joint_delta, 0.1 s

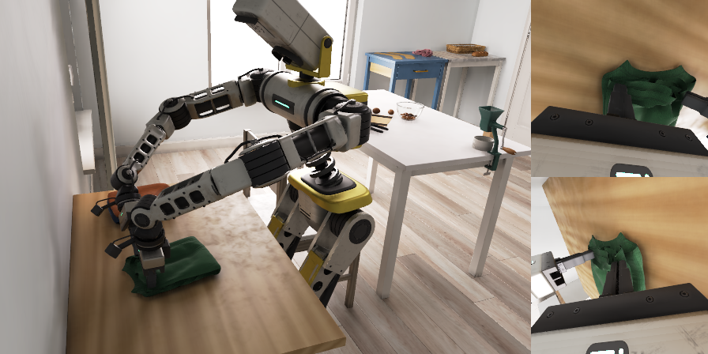R joints 73 20 -104 61 -48 41 10, 533 2 37, 3 70 -72, 7 -72 -69, 2. L joints 87 21 -121 65 -71 55 33, 535 130 25, 0 -14 -99, -9 -99 14, 0. Torso joints 371. Base. Camera 728 1042 710, -44 -80 -41, -88 47 3

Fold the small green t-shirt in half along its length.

R486506517490511506479498 L500500500499500500500501 B500500500
